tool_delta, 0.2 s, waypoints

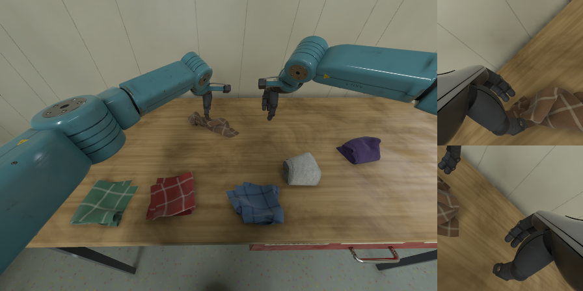R 173 305 473, 0 100 0, 1 0 100, 44, tips 15 17 124, 21 76 126, 5 76 125. L -45 345 542, 1 100 3, 1 3 -100, 45, tips 15 -17 124, 21 -77 126, 4 -77 125. Base. Head 0 45. Camera 1227, 0 71 71, 100 0 0

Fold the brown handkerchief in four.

R499499500500500500501t500500500i499500500m500501500 L501499538496500501501t500500500i500500500m500499500 B500500500 E499501
